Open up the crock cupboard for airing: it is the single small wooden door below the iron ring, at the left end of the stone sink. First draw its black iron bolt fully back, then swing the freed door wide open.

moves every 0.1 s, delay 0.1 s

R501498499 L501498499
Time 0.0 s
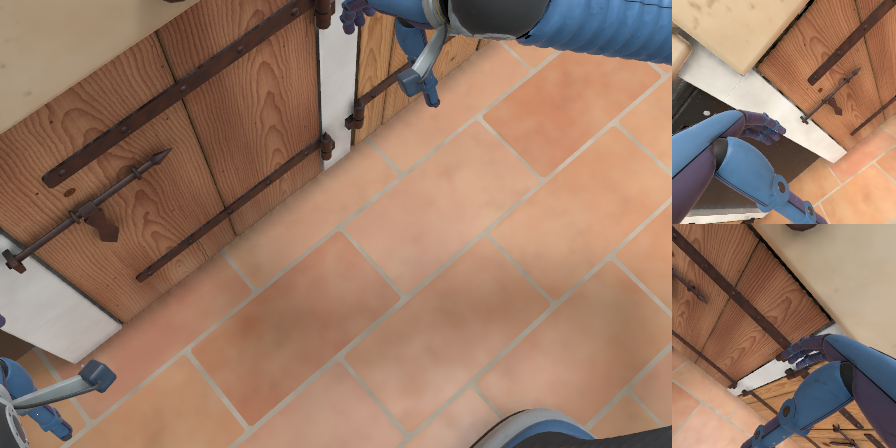C569 R516684371500600500435500576116t515473639i523611642m506611642r489611637e648671361 L421684279500600500565500424116t515527639i523389642m506389642r489388637e474706171

Li499500500m500502500
Li497500500m499521499r500512501
R500499500 L500499500i495500500m499554482r499550491
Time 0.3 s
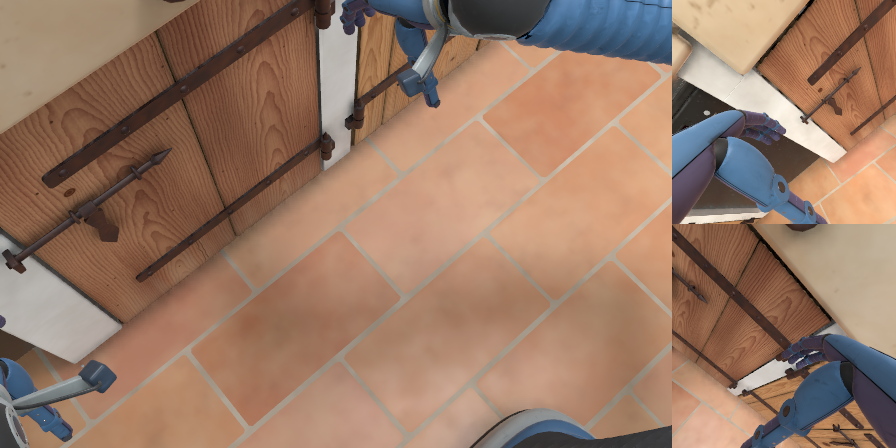C569 R516684371500600500435500576116t515473639i523611642m506611642r489611637e648671361 L421684279500600500565500424116t515527639i523389642m506390642r489388637e474706171

Li494500500m500566458r500571464
Li495500500m501547444r502558437
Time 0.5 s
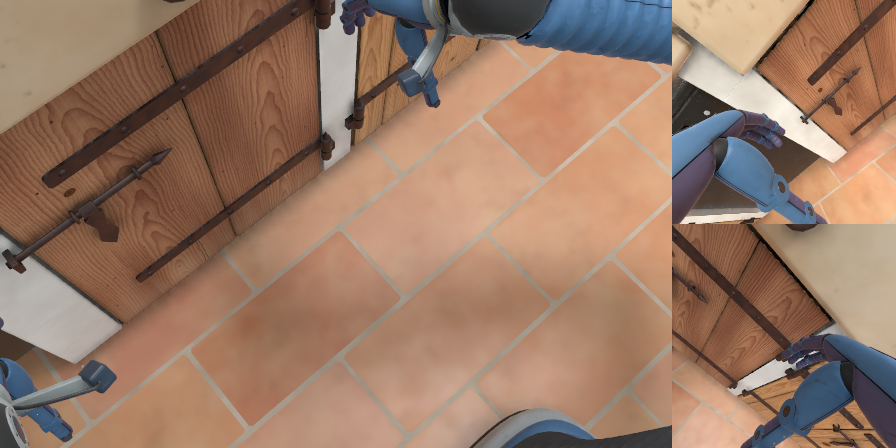C569 R516684371500600500435500576116t515473639i523611642m506611642r489611637e648671361 L421684279500600500565500424108t515527639i520389642m505419638r489411637e474706171

Lr502525448
hold
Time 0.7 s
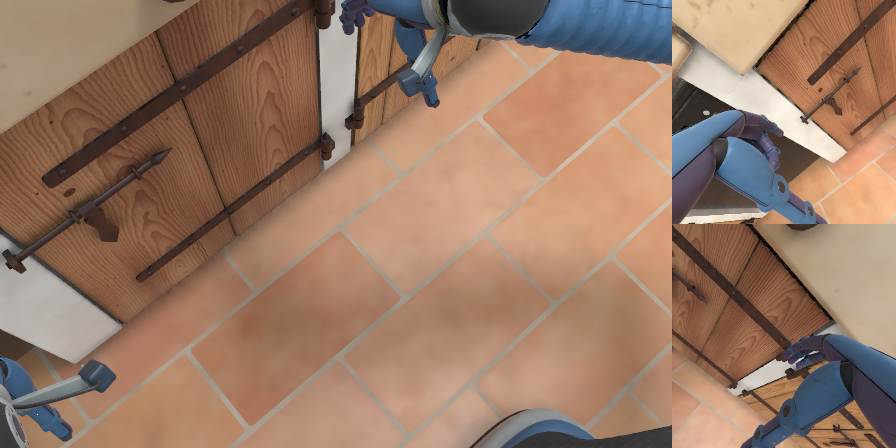C569 R516685371500600500435500576116t515473639i523611642m506611642r489611637e648671361 L421685279500600500565500424087t515527639i516389642m506462598r490464598e474706171

Lm501500495r501500493
Lt500499500i500501500
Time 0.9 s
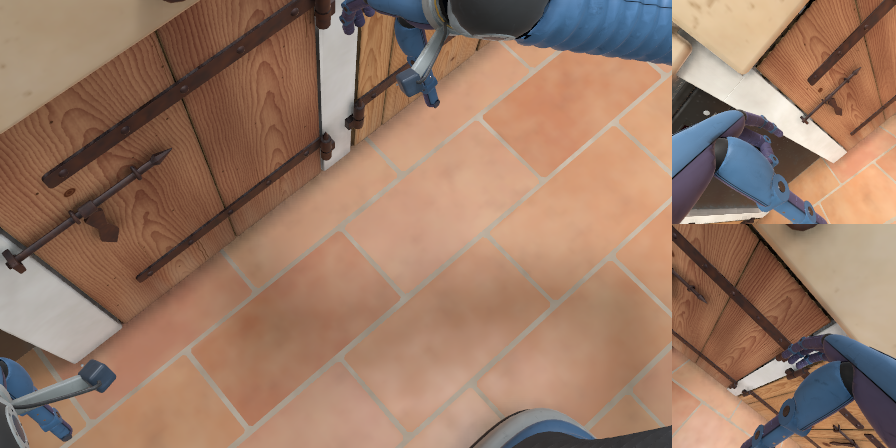C569 R516685371500600500435500576116t515473639i523611642m506611642r489611637e648671361 L421685279500600500565500424085t515527639i515389642m506466582r491468573e474706171

R501498500 L501501502501498500500t500496501i500504500m500500499
R502498500 L501505505503495500500t500493502i500507500
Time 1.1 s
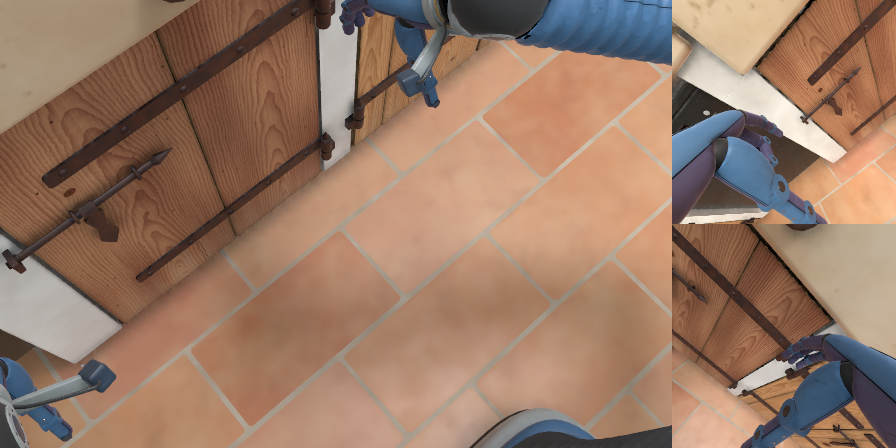C569 R516685371500600500435500576116t515473639i523611642m506611642r489611637e648671361 L421685279500600500565500424085t515527639i515389642m507465580r491468571e474706171

R503498501 L501511509506491500500t500490502i500509500
R504498503 L501517512508488500500t500490502i500510500
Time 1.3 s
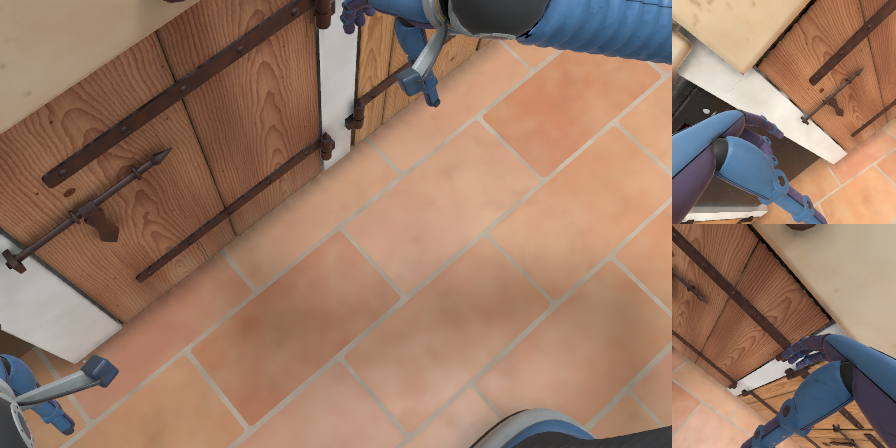C569 R516684371500600500435500576116t515473639i523611642m506611642r489611637e649671361 L421686280500600502567501426079t515523640i515394642m506466580r491468571e476707172

R506498505 L502522515509486499500t500491503i500510500
R508498506 L503524516510485499500t500489501i500510500
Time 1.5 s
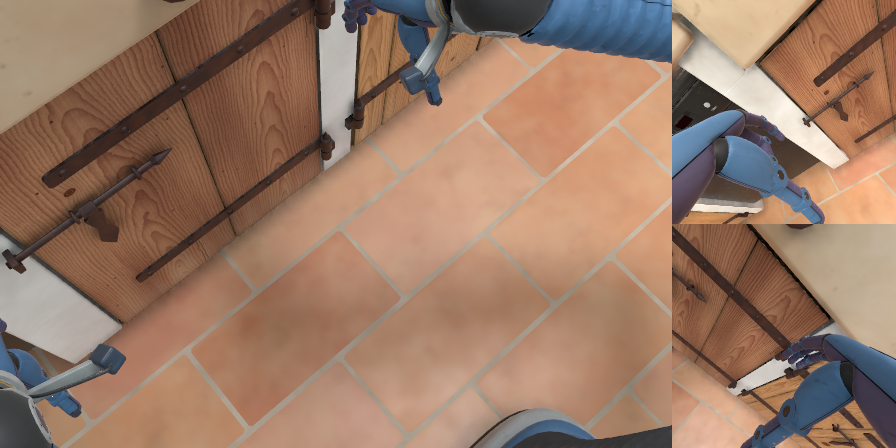C569 R517684372500600500435500576116t515473639i523611642m506611642r489611637e649671361 L421690283500600508573505432069t515517641i515400642m506466580r492468571e481710173

R509498506 L505526517510484500500t500489499i500510500
R510498507 L506528517510484500500t500491499i500511500
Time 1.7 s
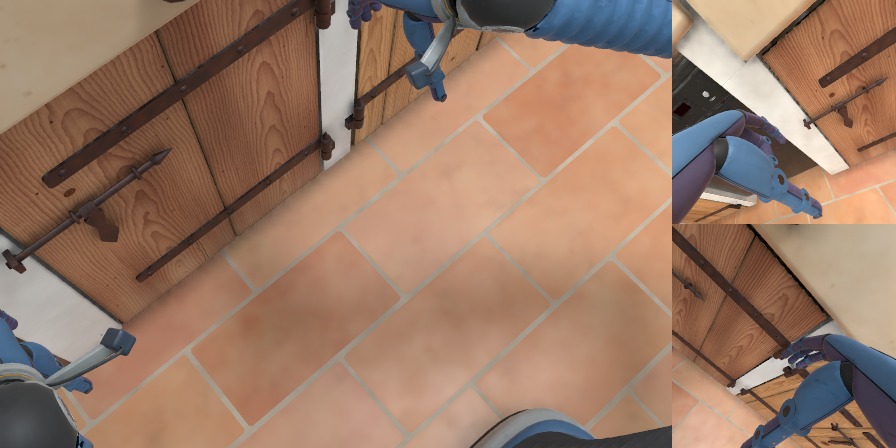C569 R518684373500600500435500576116t515473639i523611642m506611642r489611637e651670361 L422695287501599515581508441057t515509644i515407642m506466580r492468571e489713176

R512499509 L506529518510484500500t500498499i500511500
R513499510 L506530518510484500500t500495498i500506500e529510503
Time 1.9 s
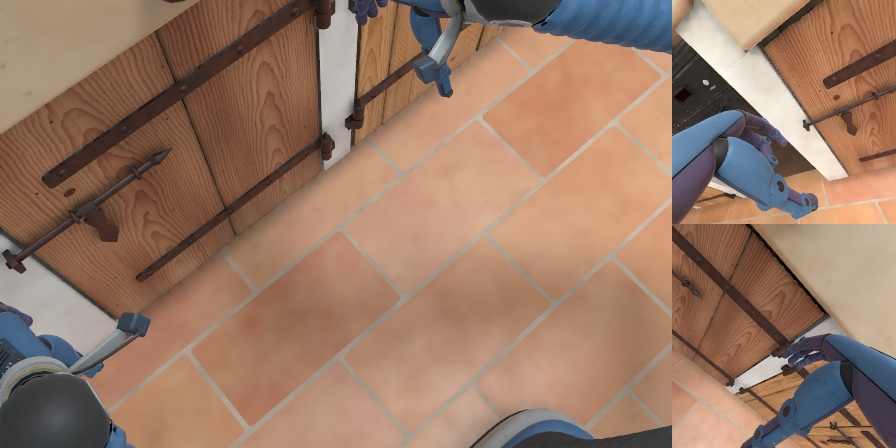C569 R520684375500600500435500576116t515473639i523611642m506611642r489611637e653670362 L423701291499598522587512452049t515504645i515414642m506466580r492468571e498717178

R513499511 L507530518510484500500t500494499i500505500e514504491
R514498511 L507530517510484500500t500493501i500504500e506502488
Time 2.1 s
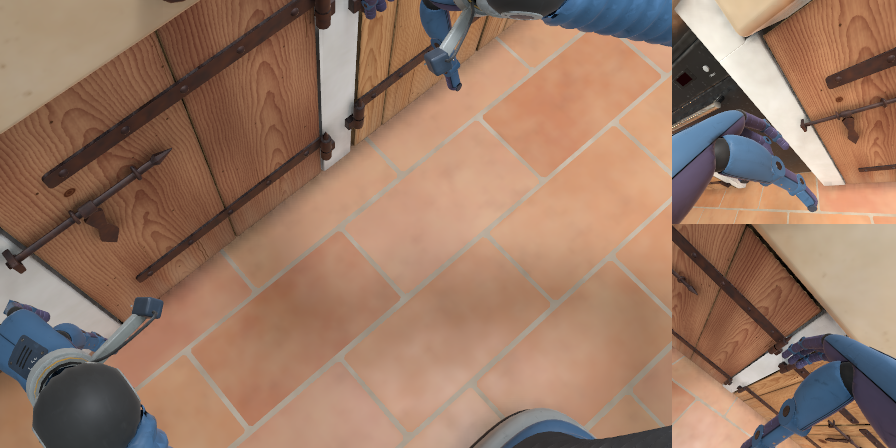C569 R523685377500600500435500576116t515473639i523611642m506611642r489611637e656669362 L424708296496596529592514464045t515503643i515420642m506466580r492468571e505720179

R514497512 L507530517510484500500e504501492
R515498512 L507531518510484500500t500496500e503501495
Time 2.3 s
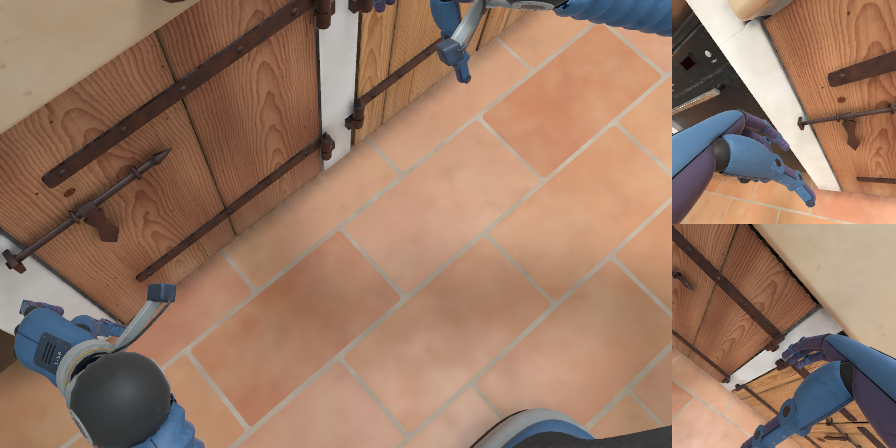C569 R526684380500600500435500576116t515473639i523611642m506611642r489611637e660668362 L425714300493593535596516476039t515499643i515423642m506466580r492468571e506720177

R516498513 L506529519510484500500t499499500i500502500r500500499e502500500
R516499512 L505529519510485499500t499497501i500505500m500500497r500500497e500500503
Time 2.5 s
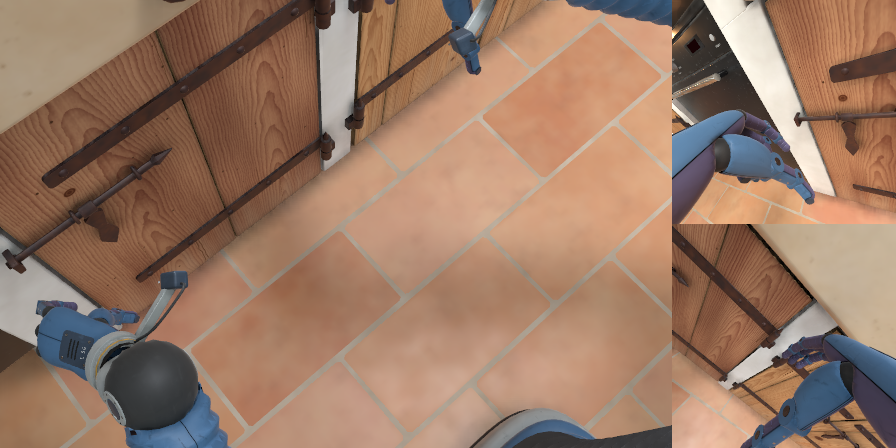C569 R529684383500600500435500576116t515473639i523611642m506611642r489611637e663666362 L427721304488591540598517489037t515496643i515424642m506465580r492468571e507720175

R516498513 L504528519510485499500t499498500i500499500m500501500r500500499e500500507
R515498512 L503527520510484500500i500498500r500500501e506502514
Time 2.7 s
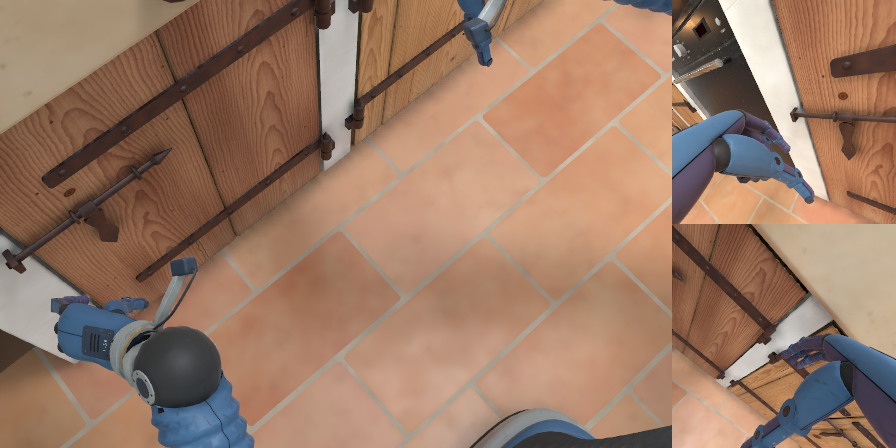C569 R533685385500600500435500576116t515473639i523611642m506611642r489611637e667665362 L427727309484588545599517502035t515496644i515426642m506465580r492468570e507720176

R515497512 L503525521510484500500t500499500e503501518
R515498511 L502524521510484499500e495498517
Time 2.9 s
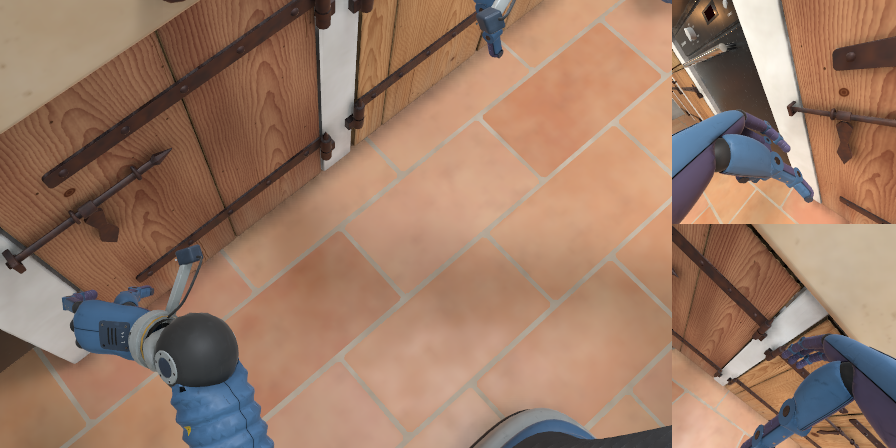C569 R536684388500600500435500576116t515473639i523611642m506611642r489611637e671663362 L428733313479584549598516514035t515495643i515425642m506465580r492468570e508720178

R515498511 L498522520510484499500e488495518
R513498510 L497520521510484499500e486494521
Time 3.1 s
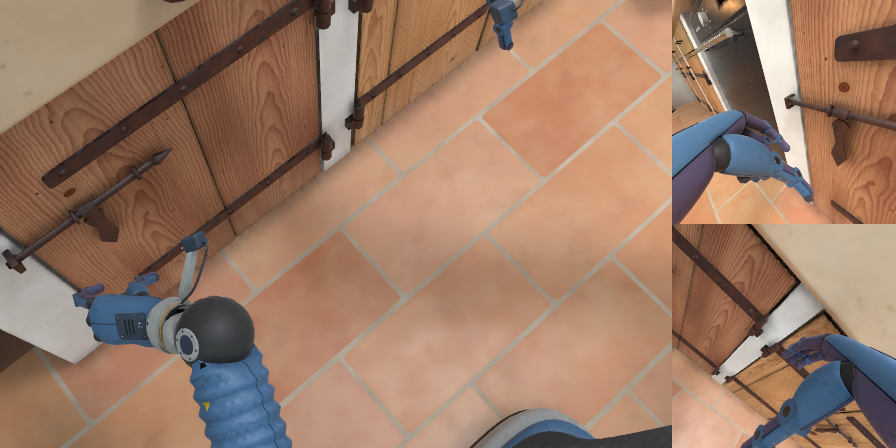C569 R540684391500600500435500576116t515473639i523611642m506611642r489611637e674662362 L428739318473581553595514527035t515494644i515424642m506465580r491468570e507720182

R512499510 L495518521510484499500e484493524
R511498509 L493515522510484499500e482491528
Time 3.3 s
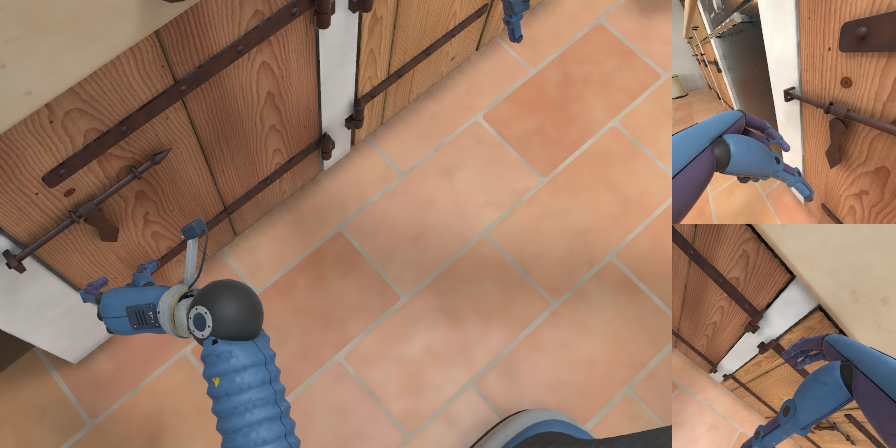C569 R542685393500600500435500576116t515473639i523611642m506611642r489611637e677660362 L427743323467577555591511539034t515494644i515424642m506465580r491468571e504719186

R510497508 L492511521509486499500e482490529
R509497507 L492508519508487499500e485490528
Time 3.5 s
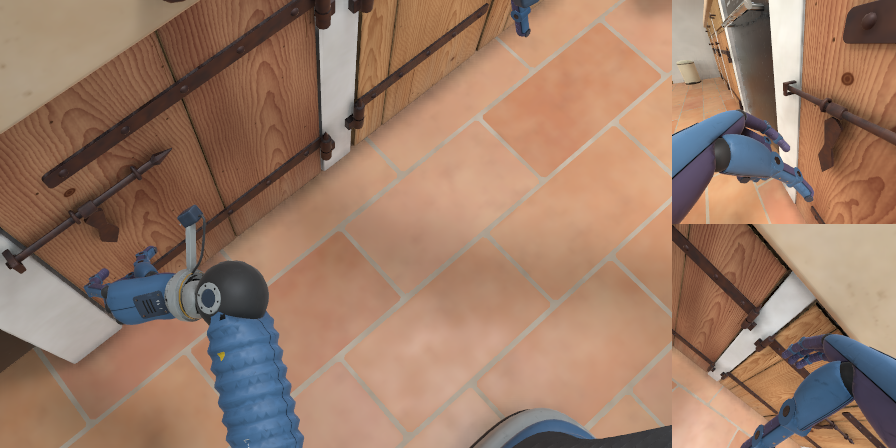C569 R545685396500600500435500576116t515473639i523611642m506611642r489611637e680659361 L425747328461573556586507550034t515494644i515424642m506465580r491468571e500717192

R508498505 L490505517507489500500e490491527
R506498504 L490503516505493500500e496493526
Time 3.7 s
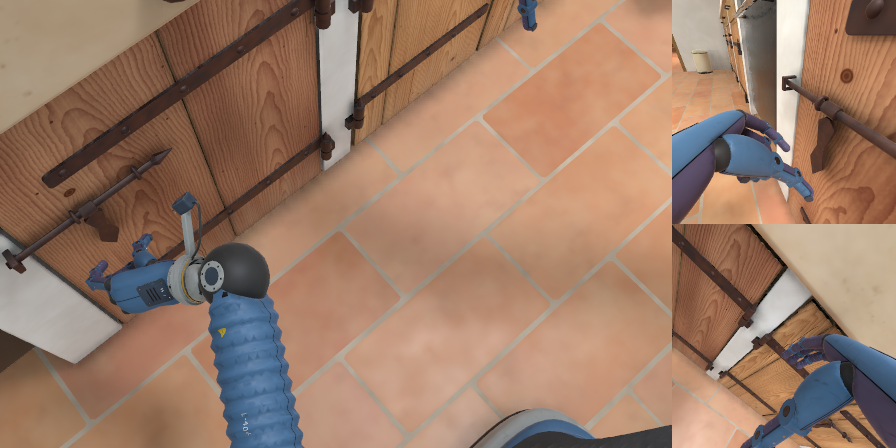C569 R547684397500600500435500576116t515473639i523611642m506611642r489611637e682658361 L423749332456570557581503559034t515494644i515424642m506465580r491468571e497715197

R504498502 L491501513503496499500e499495522
R503498501 L491499511
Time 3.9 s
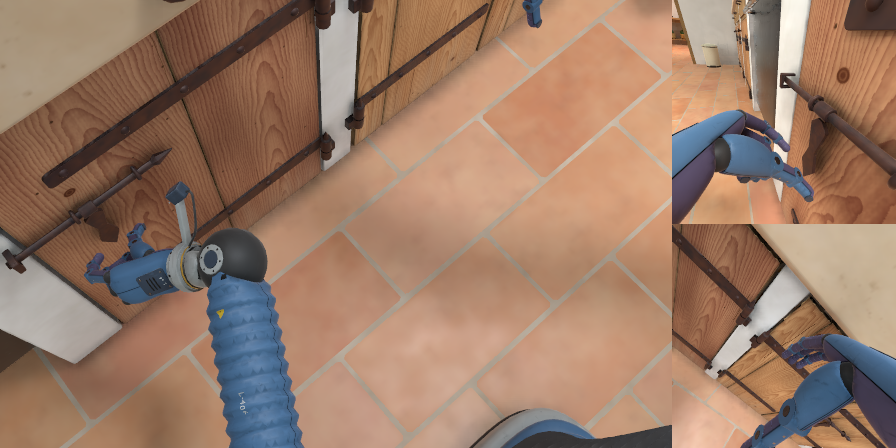C569 R548684398500600500435500576116t515473639i523611642m506611642r489611637e683657361 L421750336452567557577501563034t515494644i515424642m506465580r491468571e496714202

L494499507
hold
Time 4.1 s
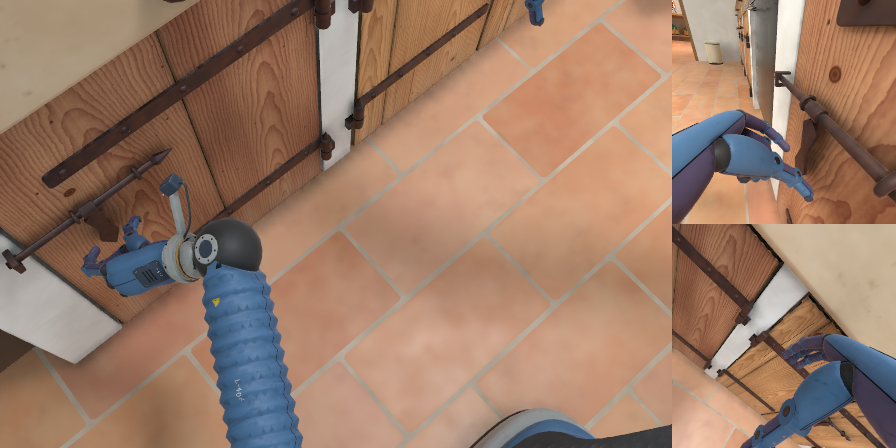C569 R549684399500600500435500576116t515473639i523611642m506611642r489611637e684657361 L419750339452567557576500565034t515494644i515424642m506465580r491468571e496713206

hold
hold
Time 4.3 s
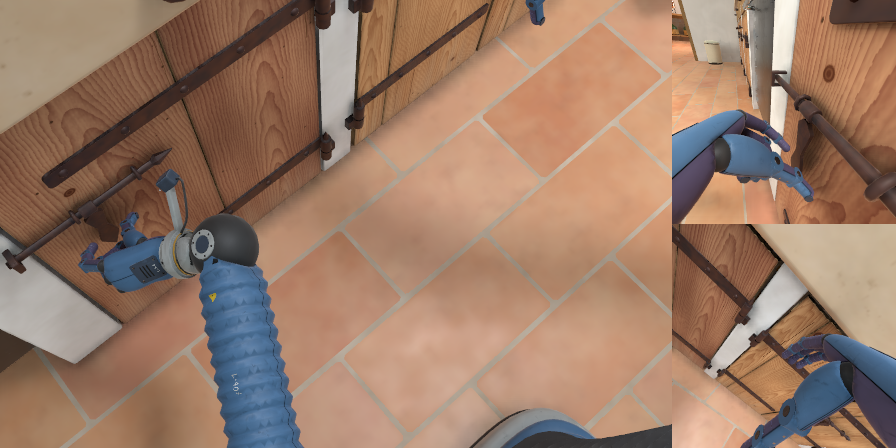C569 R549684399500600500435500576116t515473639i523611642m506611642r489611637e684656361 L418750339452567557576500565034t515494644i515424642m506465580r491468571e495712207

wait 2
R500497498 L499497499
R500496498
L500497499
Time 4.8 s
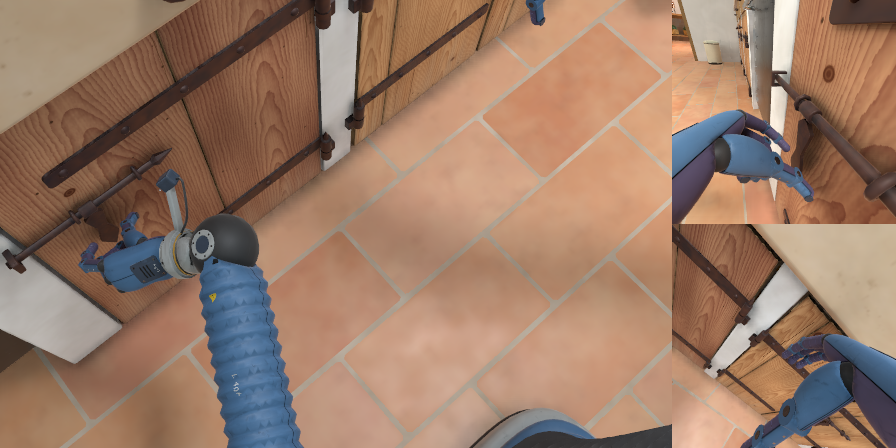C569 R549684399500600500435500576116t515473639i523611642m506611642r489611637e684656361 L418750339452567557576500565034t515494644i515424642m506465580r491468571e495712207

hold
hold
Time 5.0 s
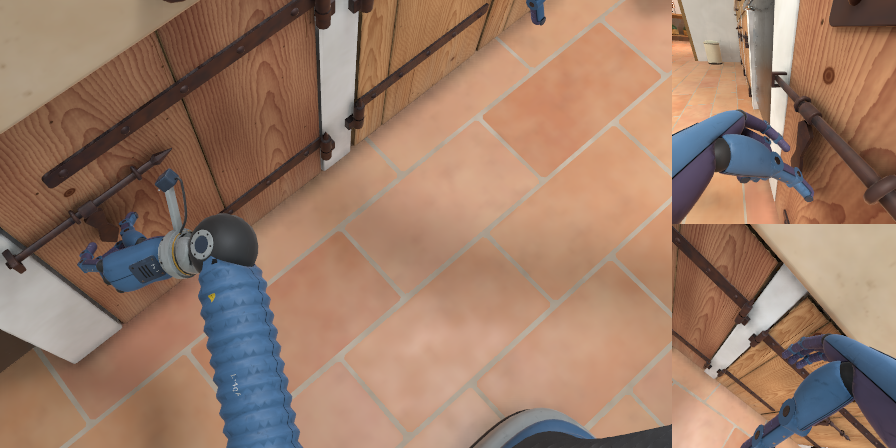C569 R549684399500600500435500576116t515473639i523611642m506611642r489611637e684656361 L418750339452567557576500565034t515494644i515424642m506465580r491468571e495712207

Li500501500
L499498501i500502500
L498498503t499500500i500501500
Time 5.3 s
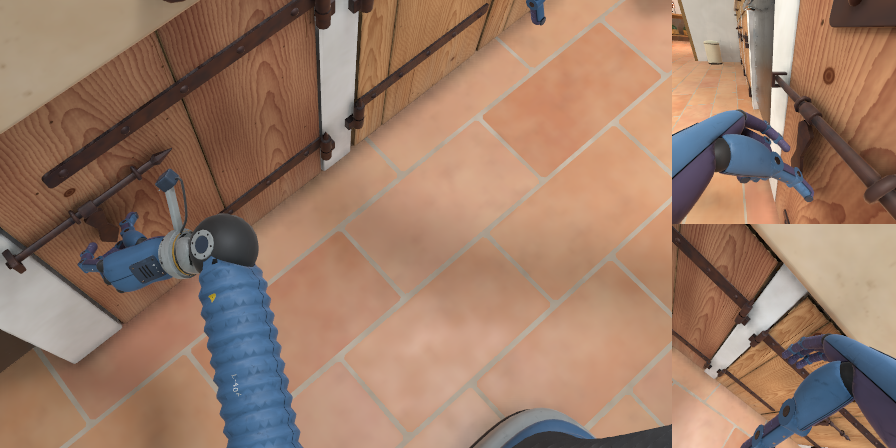C569 R549684399500600500435500576116t515473639i523611642m506611642r489611637e684656361 L418750339452567557576500565034t515494644i515425642m506465580r491468571e495712206

L497498504i500501500
L496498504t499496500i500504499m500500499r500500498
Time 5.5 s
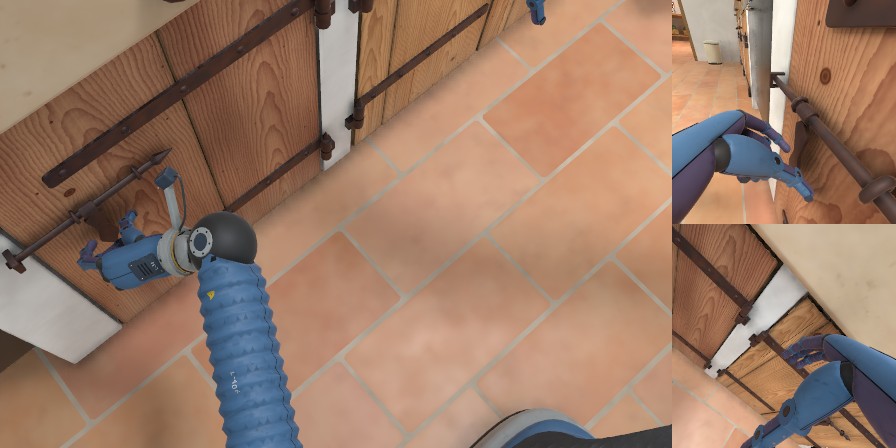C569 R549684399500600500435500576116t515473639i523611642m506611642r489611637e684656361 L418750340452567557576500565034t515495644i515426642m506465580r491468571e495712207

L496498503m500500496r500500496
R499498499 L496498503t499500500i500499500m500501501r500500501
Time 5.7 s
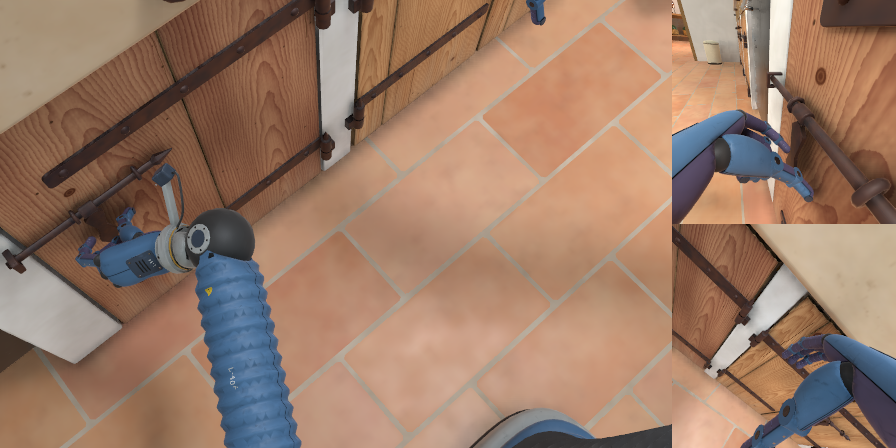C569 R549684399500600500435500576116t515473639i523611642m506611642r489611637e684656361 L417750341452567557576500565032t515493644i515428642m506465579r492468569e495712209

L496498504t500499500m500501502r500500502
L496498504i500497501
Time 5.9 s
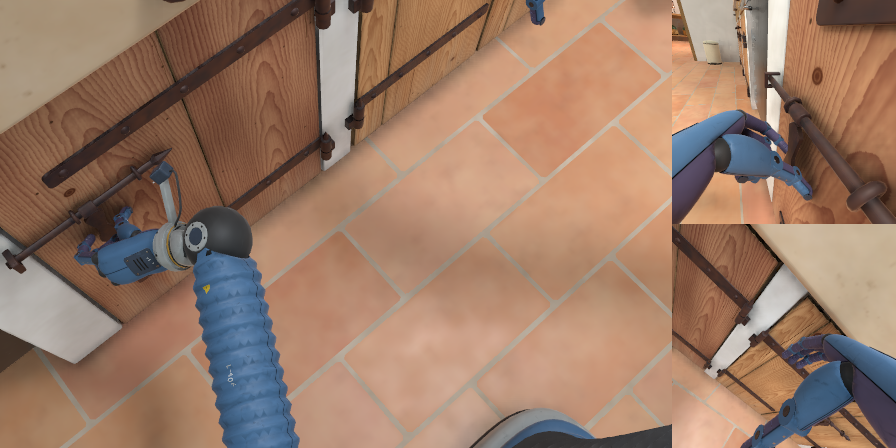C569 R549684399500600500435500576116t515473639i523611642m506611642r489611637e684656361 L416750342452567557576500565031t515493644i515429641m506465579r492469569e495711209

L500498499i501496501
Li501496502
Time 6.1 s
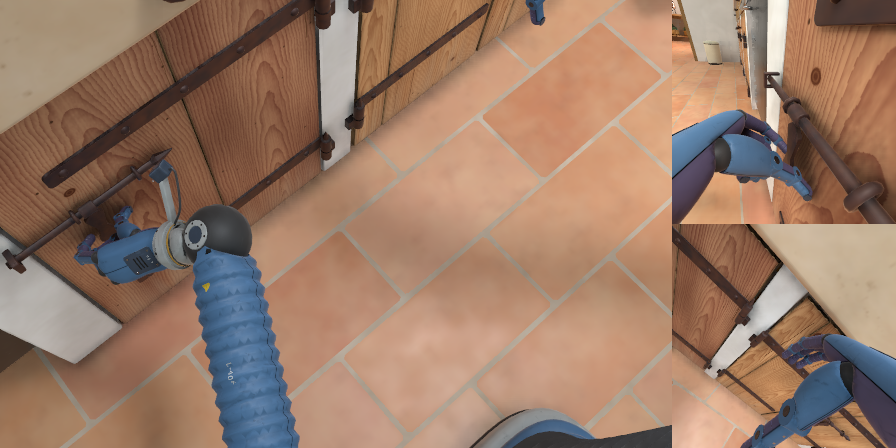C569 R549684399500600500435500576116t515473639i523611642m506611642r489611637e683656361 L416750342452567556576500565031t514493644i514428641m506465579r491468570e495711210

L499499499
hold
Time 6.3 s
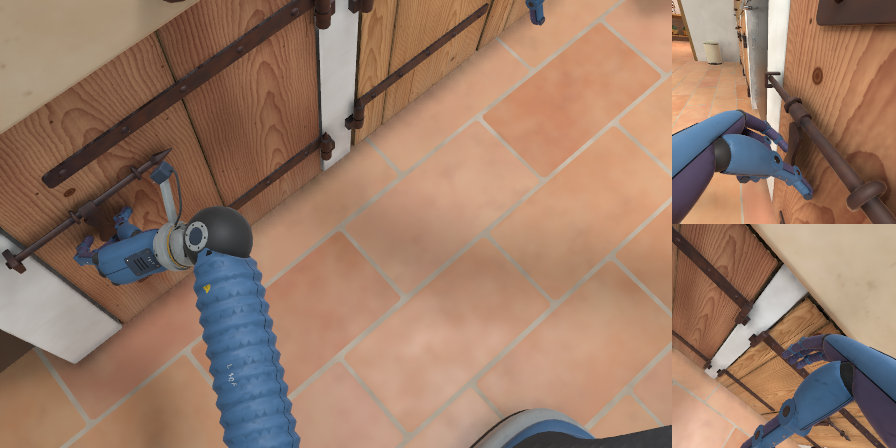C569 R549684399500600500435500576116t515473639i523611642m506611642r489611637e683656361 L416750342452567557576500565032t515492644i515425642m506465579r491468570e495711210

hold
Li501500500
L499498500500500500500t499496500i500504500
Lt500495501i500506500
L500498500t500495501
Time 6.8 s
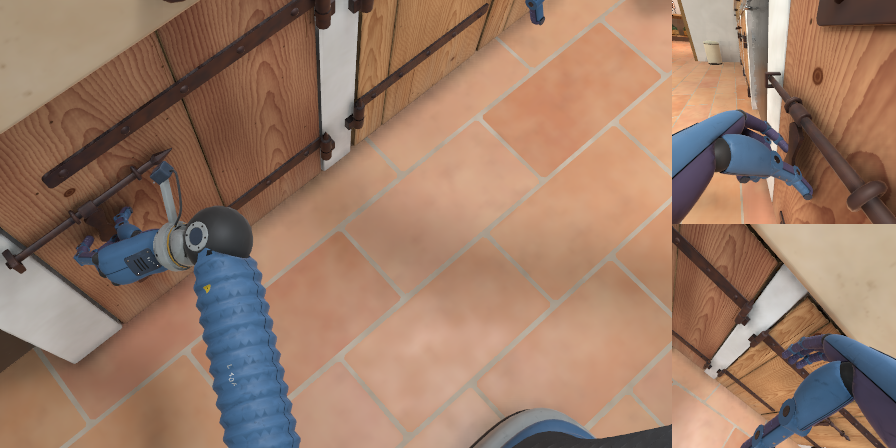C569 R549684399500600500435500576116t515473639i523611642m506611642r489611637e683656361 L416750342452567556576500565031t515492644i515426642m506465579r491468570e495711210

Lt500495501i501506500
Lt500496500i501506500
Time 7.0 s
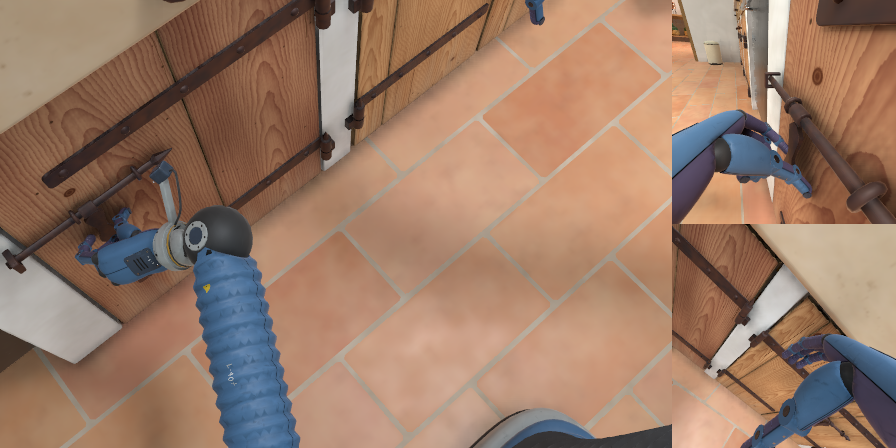C569 R549684399500600500435500576116t515473639i523611642m506611642r489611637e683656361 L416750342452567556576500565027t515490644i515430642m506465580r491468570e495711210

Li500506500
Lt500496500i500502500
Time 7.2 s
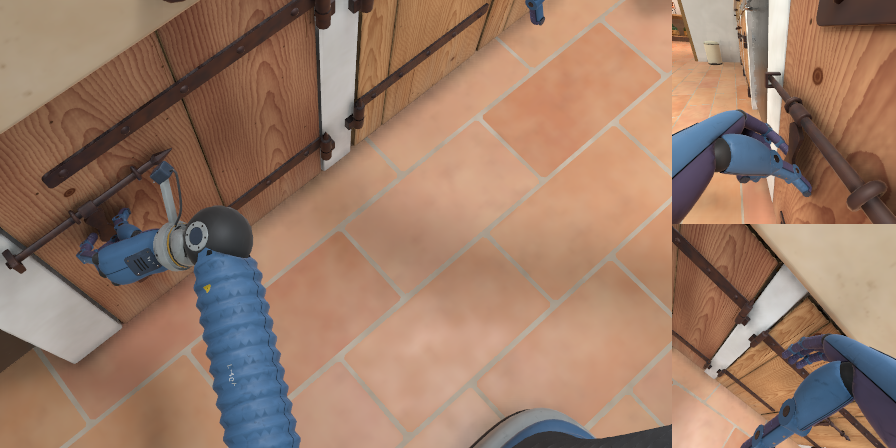C569 R549684399500600500435500576116t515473639i523611642m506611642r489611637e683656361 L416750342452567556576500565025t515489644i515433643m506465580r491468570e495711210

Lt499499500i500503499
Lt500484501i502516494m501501499r500500498
Lt501468500i504530487m501500496r500500496
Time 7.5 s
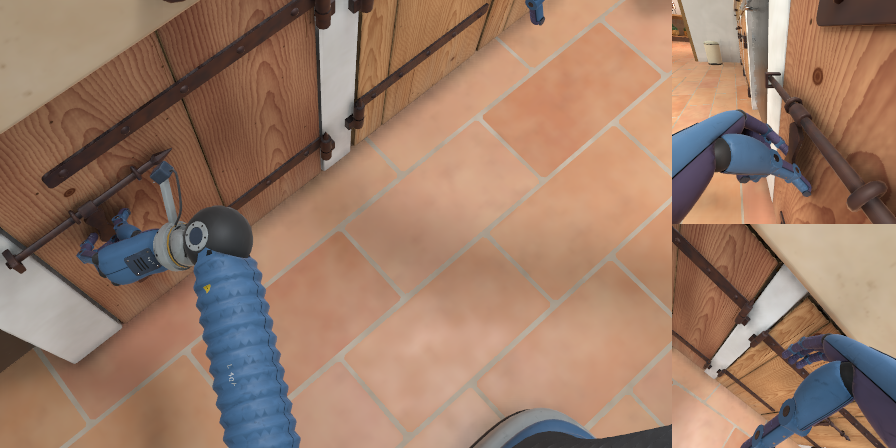C569 R549684399500600500435500576116t515473639i523611642m506611642r489611637e683656361 L416750342452567556576500565024t515488644i515434643m506465580r491468570e495711210

Lt502456498i504538482
Lt503460497i503535483m500500496r500500496
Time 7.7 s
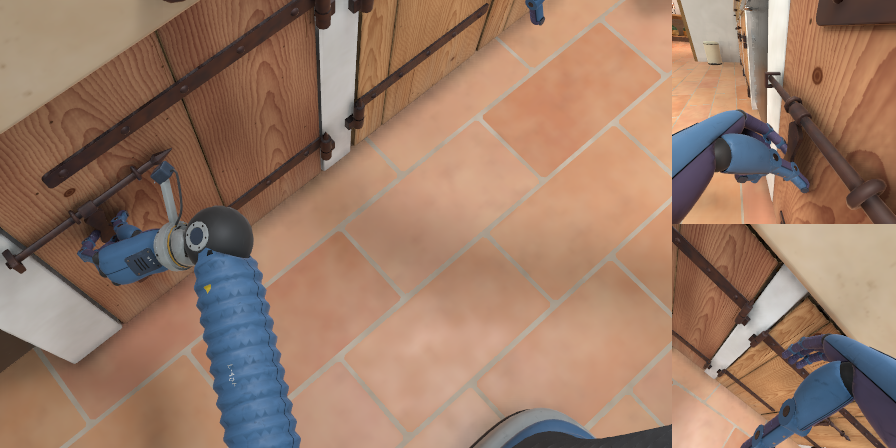C569 R549684399500600500435500576116t515473639i523611642m506611642r489611637e683656361 L417750342452567557576500565016t514482645i517439641m506463578r491468567e495711209

Lt505462496i502534483m500500496r500499496
R500498499
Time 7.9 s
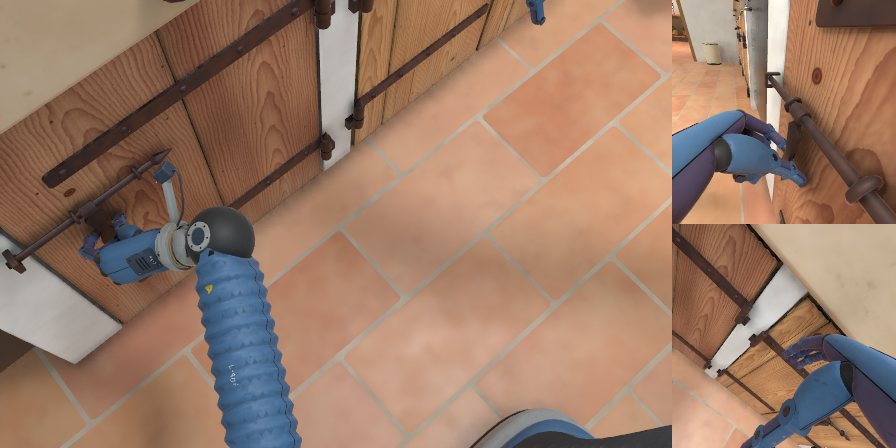C569 R549684399500600500435500576116t515473639i523611642m506611642r489611637e683656361 L417749342452567557577500564010t512476646i517441641m506462577r492468565e495712209

Li503533484m501500496r500499497
Lt508468495r500499497
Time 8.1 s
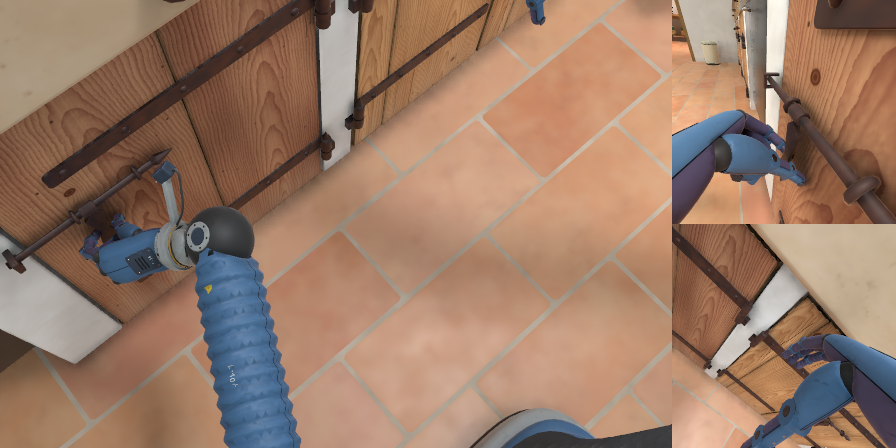C569 R549684399500600500435500576116t515473639i523611642m506611642r489611637e683656361 L417749342452567557577500564008t511474647i516440641m506462577r491467563e495711209

hold
L500500500t509468495i504532484m501500496r500499497
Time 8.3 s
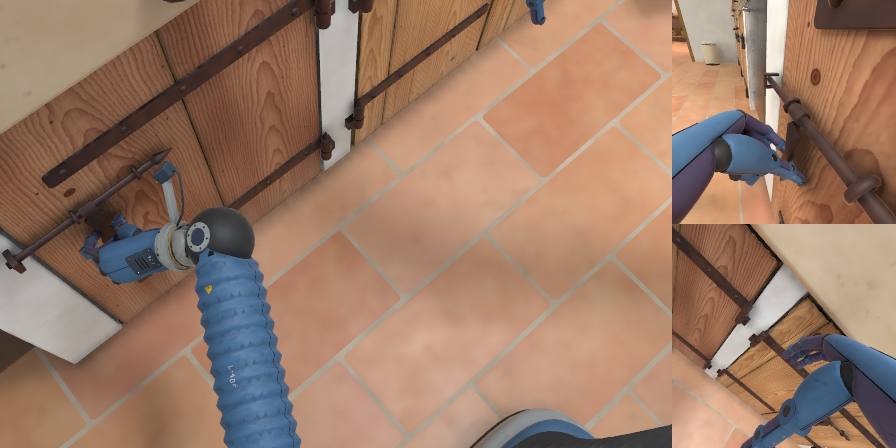C569 R549684399500600500435500576116t515473639i523611642m506611642r489611637e683656361 L417749342452567557577500564009t511475647i516441641m506461576r491467561e495711209

L505500503
L511500508r499498498
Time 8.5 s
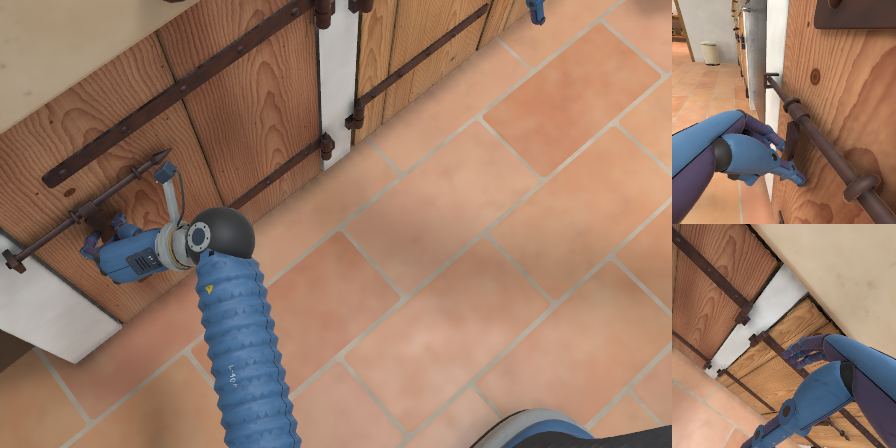C569 R549684399500600500435500576116t515473639i523611642m506611642r489611637e683656361 L417749342452567557577501564009t512475646i515440641m506461576r491466559e495712209

L516500512
R500498499 L517500512
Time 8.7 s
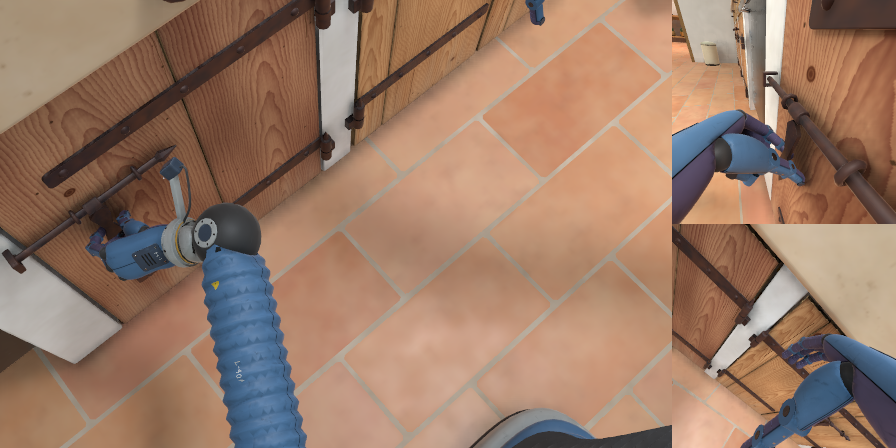C569 R549684399500600500435500576116t515473639i523611642m506611642r489611637e683656361 L420749344452567557577501563009t512474646i515439641m506461576r491465558e496712210

L516500512t510469495i504533484m501500496
L512500509e505497514
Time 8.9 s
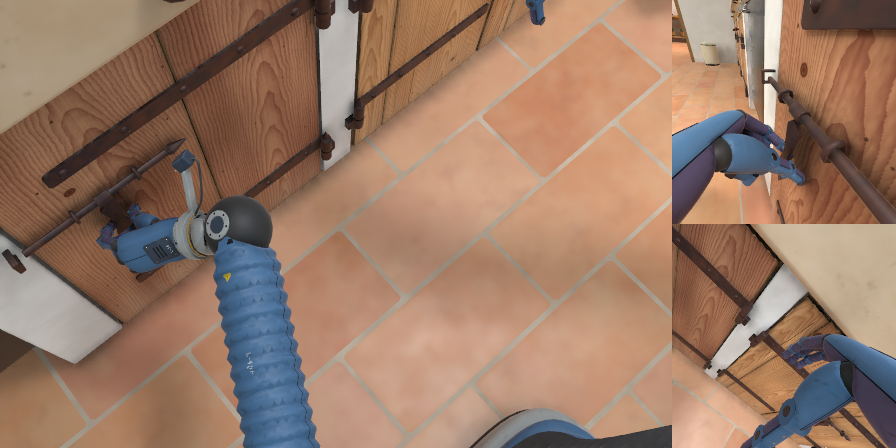C569 R549684399500600500435500576116t515473639i523611642m506611642r489611637e683656361 L423749347452567557577501563009t512474646i515439641m506461575r490464558e498712212

L507500506
L503499503
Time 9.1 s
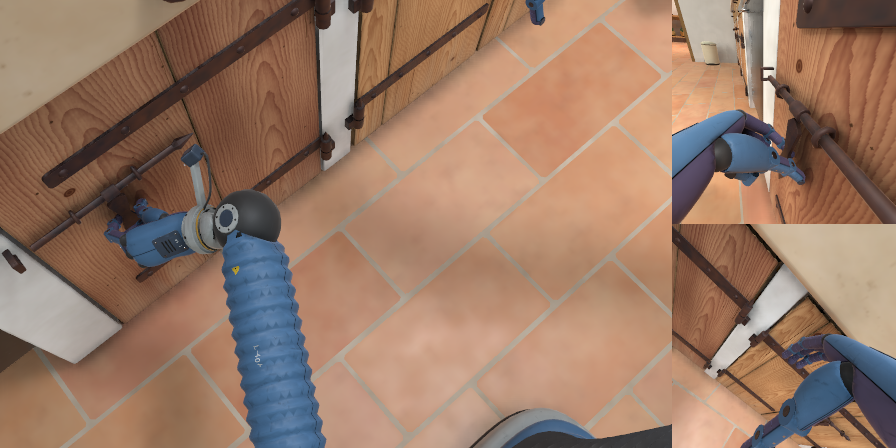C569 R549684399500600500435500576116t515473639i523611642m506611642r489611637e683656361 L425750349452567557577501563009t513473646i518439642m506460575r490464558e499712214

hold
L502498501t510472496m500500496
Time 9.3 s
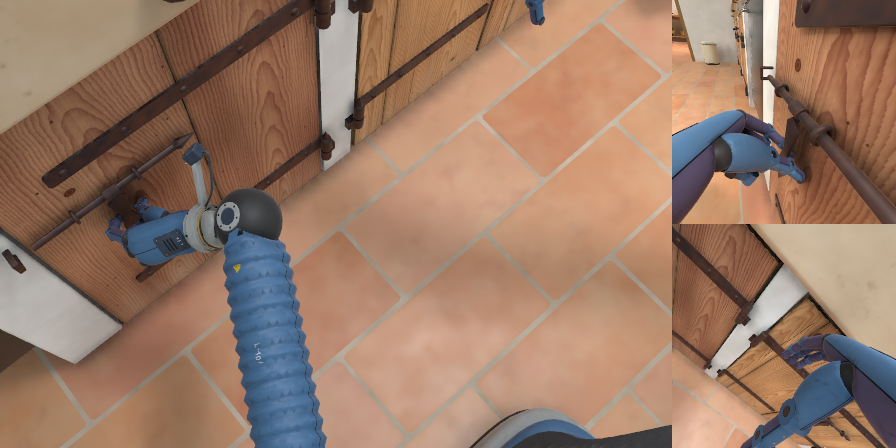C569 R549684399500600500435500576116t515473639i523611642m506611642r489611637e683656361 L426750349452567557577501563008t514472646i518438642m506459575r490464558e499711214

hold
hold
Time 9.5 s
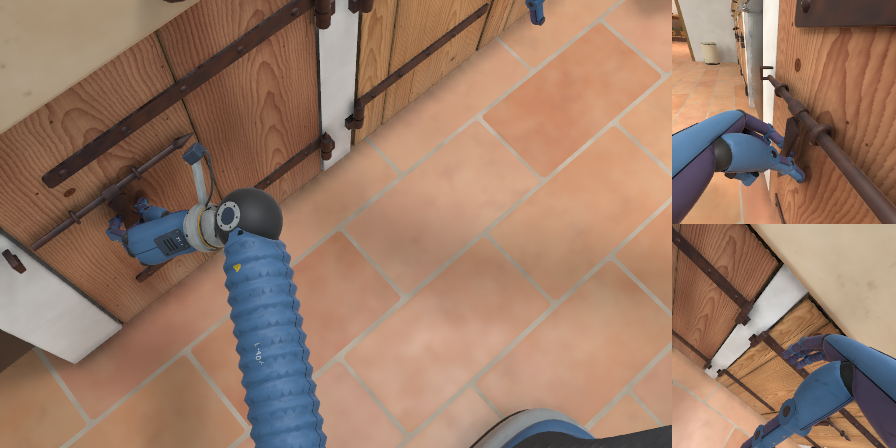C569 R549684399500600500435500576116t515473639i523611642m506611642r489611637e683656361 L426750349453567557577500563008t514472646i518438642m506459574r490464558e499711215

Lt505466493i501525490m500502498
R500498499 Li501524491
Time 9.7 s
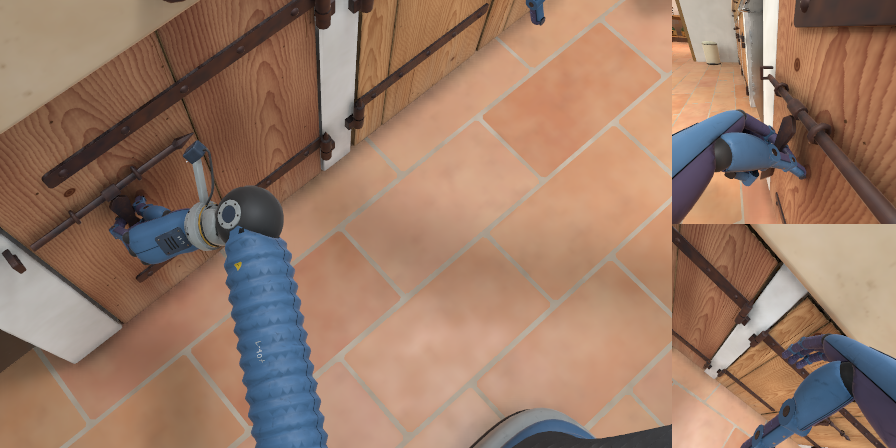C569 R549684399500600500435500576116t515473639i523611642m506611642r489611637e683656361 L426750349453567557577500564000t518469646i518450637m506459572r490464558e499711215

L502498501
L504498502t505467493i501526488
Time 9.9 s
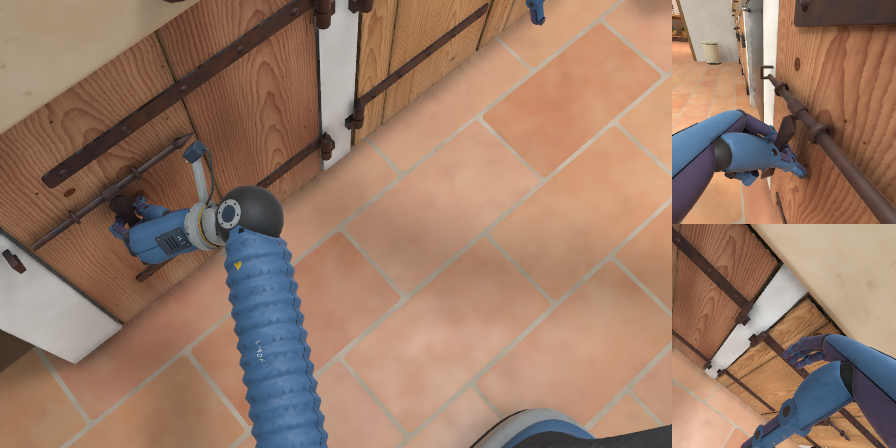C569 R549684399500600500435500576116t515473639i523611642m506611642r489611637e684656361 L426750349453567557577500564000t518468646i519449639m506459572r490464558e499711215

L504498502
hold
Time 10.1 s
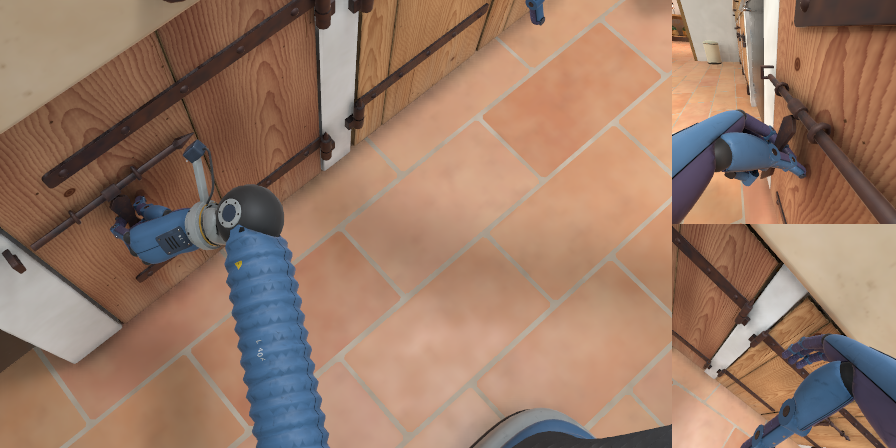C569 R549684399500600500435500576116t515473639i523611642m506611642r489611637e683656361 L426750349453567557577500564000t518468646i517448639m506459572r490464558e500711215

hold
R500498499 L506497498
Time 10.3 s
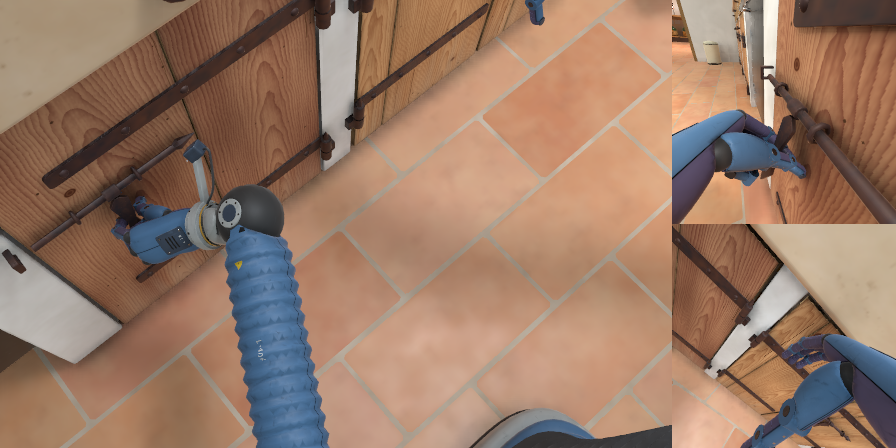C569 R549684399500600500435500576116t515473639i523611642m506611642r489611637e683656361 L426750349453568556577500564000t518468646i516447639m507459572r490464558e500711215

L511495494501498500500
L517493488501496500500t504468493i503527488
